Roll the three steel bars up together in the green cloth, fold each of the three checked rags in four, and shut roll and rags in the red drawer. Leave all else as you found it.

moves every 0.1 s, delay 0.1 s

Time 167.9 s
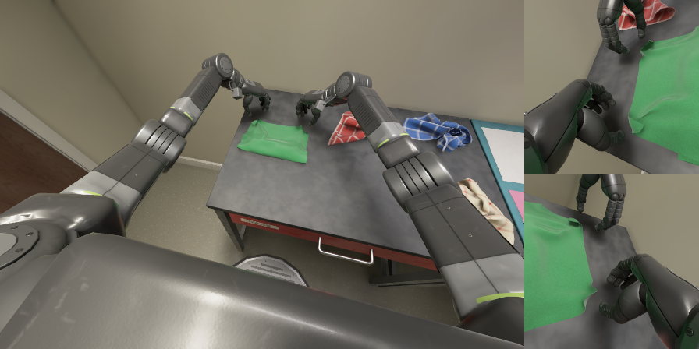C559 R537627390496600505437494578038t515520624i521573625m504573625r487573622l472575610e572580295 L491628401505600502410506458052t515487624i521419625m504419625r487419622l473416610e438585321 E514558

R510481492499503499500 L500485497500494501500t500518500i500482500m500483500r500482500l500488496
R510481490e517496496 L501487495499494501500l500492496
R512482487499502499500 L501488494499494501500
R513482484499502500500 L501489492499494501500l499495497
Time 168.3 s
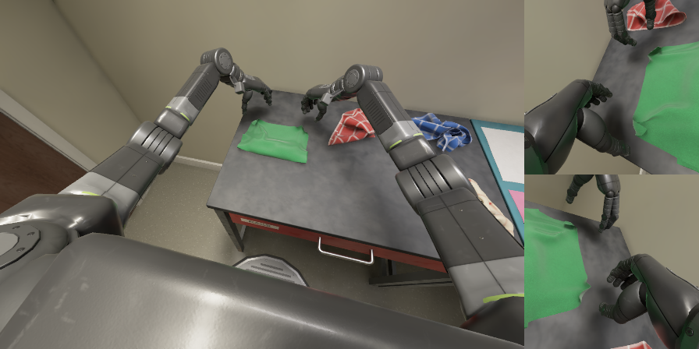C559 R541620388497600504440495580038t515520624i521573625m504573625r488573622l472575610e578580293 L491623401505600502413505450092t515507624i521399625m504400625r487399622l473404606e435586320 E514558

R512484480499502500500 L501490491500495501500
R510485479499502500500 L501493490500495501500
R508488481 L501496490
R506491484499501500500 L501497492499497500500
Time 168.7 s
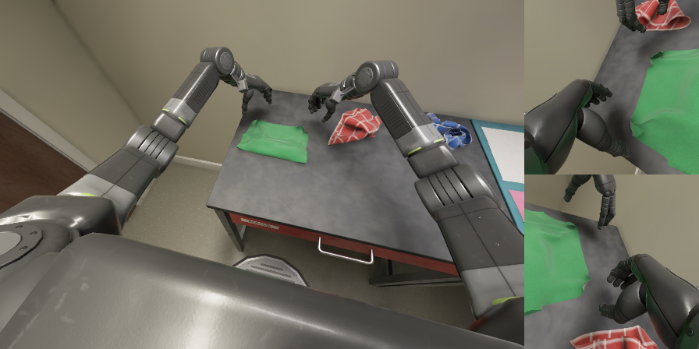C559 R545615381498600504442496582038t515520624i521573625m504573625r488573622l472575610e586581289 L491620398503600502417504444093t515507624i521398625m504399625r487398622l473403606e432587319 E514558

R504495490 L500498495
hold
hold
hold
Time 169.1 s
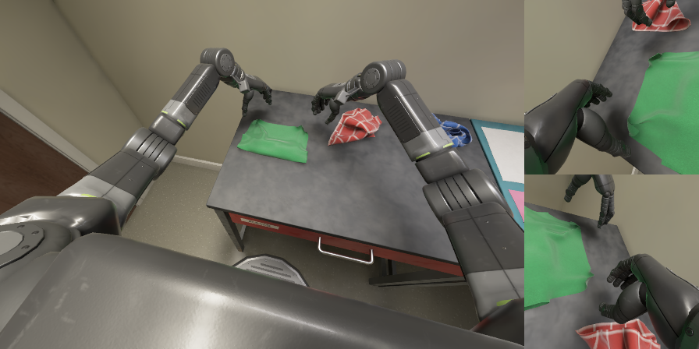C559 R547613378498600503443496582038t515520624i521573625m504573625r487573622l472575610e590582287 L491620396503600501418503443093t515507624i521398625m504399625r487398622l473403606e431588318 E514558

hold
R502497497 L503498494500497501500
R505496495500499500500 L505498489500493501500
R509495492500498500500 L509498481500489500500
R511495490500497500500 L510498478500486500500
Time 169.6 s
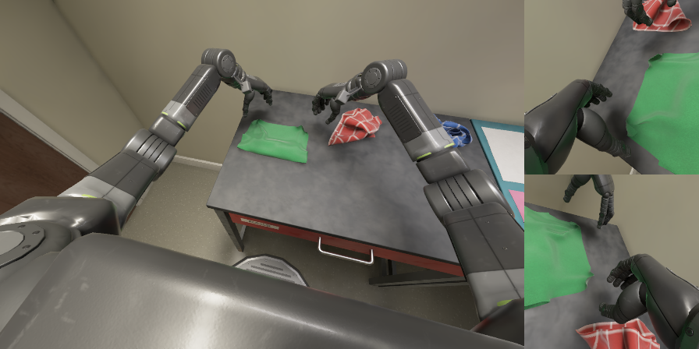C559 R547613377498600503442496582038t515520624i521573625m504573625r487573622l472575610e591582286 L492620395502600501420503440093t515507624i521398625m504399625r487398622l473403606e431589317 E514558

R513494488500497500500 L511499474500484500500
R513495488500497500500 L511499474500484501500
R513496488500497500500 L511499472499484501500
R513497488500497500500 L512499472499484501500
